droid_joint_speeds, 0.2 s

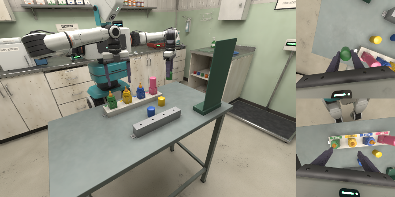R joints 100 32 -84 121 -77 95 111, 340 -90 188, 0 0 -100, 36 93 0, 102. L joints 98 67 -92 121 -84 93 -104, 381 287 147, 0 0 -100, 38 -93 0, 41. Torso joints 382. Base. Camera 1004 -437 485, -67 56 -49, 65 76 -3

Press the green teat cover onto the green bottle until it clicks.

[-0.13, 0.76, -0.01, 0.22, -0.15, 0.04, -0.58, 0.00, 0.14, -0.45, 0.32, 0.05, 0.34, 0.26, 0.56, 0.75, 0.023, 0.000, 0.000, 0.00]
